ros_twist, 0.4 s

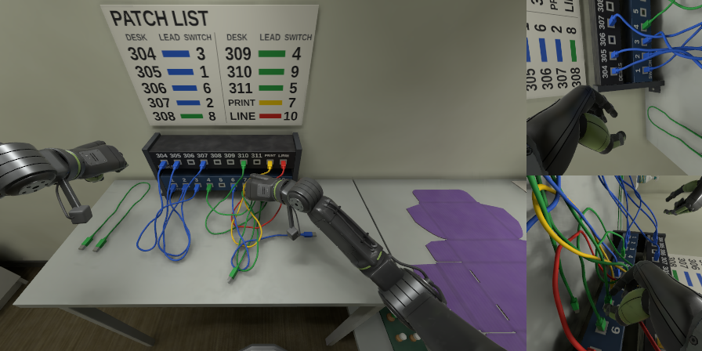R 555 18 888, 78 5 -62, -2 100 6, 7, tips 15 31 125, 15 62 125, 6 43 74, -10 40 63, -22 38 59. L 495 406 1012, 44 55 -71, -78 63 0, 16, tips 15 -25 124, 15 -68 125, 6 -44 74, -10 -40 66, -22 -39 59. Base. Head 0 42. Camera 104 0 1352, 75 0 -66, 0 -100 0

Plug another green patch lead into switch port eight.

right_twist: {linear: {x: -0.016, y: 0.000, z: -0.004}, angular: {x: -0.10, y: -0.15, z: -0.02}}
right_gripper: {position: 0.009}
right_thumb: {thumb_x: 0.000, thumb_y: 0.000, thumb_z: 0.000}
right_index: {index_x: -0.001, index_y: 0.003, index_z: -0.001}
right_middle: {middle_x: 0.000, middle_y: -0.001, middle_z: 0.003}
right_ring: {ring_x: 0.001, ring_y: 0.002, ring_z: 0.009}
right_little: {little_x: 0.000, little_y: 0.001, little_z: 0.004}
left_twist: {linear: {x: 0.001, y: 0.001, z: -0.001}, angular: {x: 0.00, y: 0.00, z: 0.00}}
left_gripper: {position: 0.016}
left_thumb: {thumb_x: 0.000, thumb_y: 0.000, thumb_z: 0.000}
left_index: {index_x: 0.000, index_y: 0.000, index_z: 0.000}
left_middle: {middle_x: 0.000, middle_y: 0.000, middle_z: 0.000}
left_ring: {ring_x: 0.000, ring_y: 0.000, ring_z: 0.000}
left_little: {little_x: 0.000, little_y: 0.000, little_z: 0.000}
cmd_vel: {linear: {x: 0.000, y: 0.000}, angular: {z: 0.000}}
head: {pan: 0.00, tilt: 0.00}
